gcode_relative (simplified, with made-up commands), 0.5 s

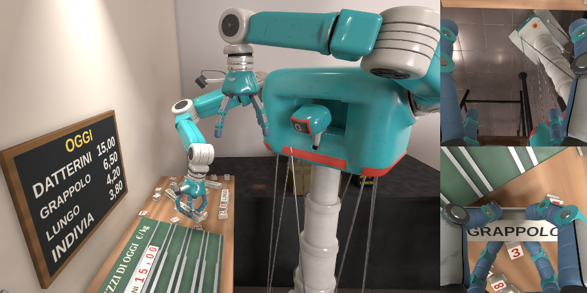R 412 -280 92, 17 -18 -97, -52 -85 6, 38, tips 0 -26 122, 25 0 122, 0 25 122, -25 0 122. L 418 -25 431, 0 0 -100, 0 -100 0, 126, tips 0 73 123, 73 0 123, 0 -73 123, -73 0 123. Base. Camera 846 372 573, -64 -71 -31, -73 68 -4

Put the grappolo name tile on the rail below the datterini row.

T1 G91 G1 X50.6 Y33.0 Z-4.1 A10.8 B-9.3 C-45.8 S22.5
